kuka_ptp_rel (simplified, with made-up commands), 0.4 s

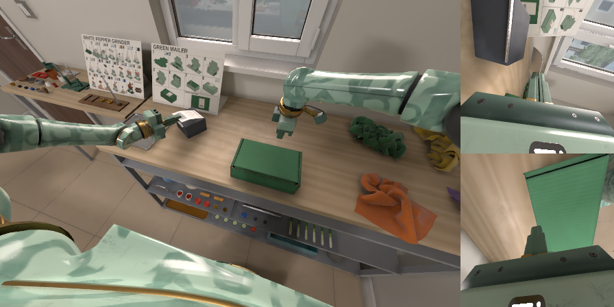R joints 102 7 -112 68 119 -80 -7, 567 -29 156, 16 1 -99, -99 0 -16, 0. L joints 80 71 -118 87 -103 -39 114, 560 384 142, 86 -49 -16, 14 -8 99, 0. Torso joints 385. Base. Head 17 52. Camera 122 23 565, 59 18 -78, 29 -96 0

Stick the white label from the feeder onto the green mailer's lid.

R: PTP_REL {A1 0.93, A2 -0.23, A3 -1.24, A4 0.24, A5 0.91, A6 0.91, A7 -0.31}
L: PTP_REL {A1 -4.92, A2 -4.42, A3 5.22, A4 20.02, A5 51.45, A6 -4.77, A7 -52.36}
L: GRIP(1.9)
SET_torso({t1 -1.2})
